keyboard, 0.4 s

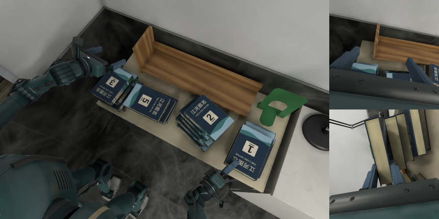R 220 801 88, 78 9 63, -7 100 -5, 28. L -249 599 476, 48 52 71, 83 0 -56, 110. Base. Camera 1695, -6 92 38, 100 7 0

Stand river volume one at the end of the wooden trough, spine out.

R> d5 r23 w10 x28
